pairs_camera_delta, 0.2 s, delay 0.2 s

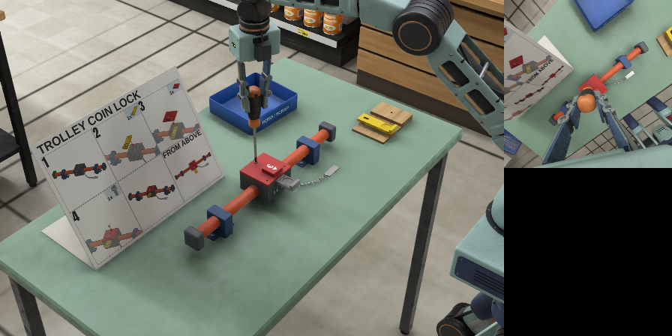R 6 -152 1638, 0 78 63, 91 -27 33, 31. Base. Camera 2025, -1 -78 -63

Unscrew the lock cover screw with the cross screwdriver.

position x=-2 y=+4 z=+0 rotation rx=-0.2 ry=-41.2 rz=-33.3 grip=-9
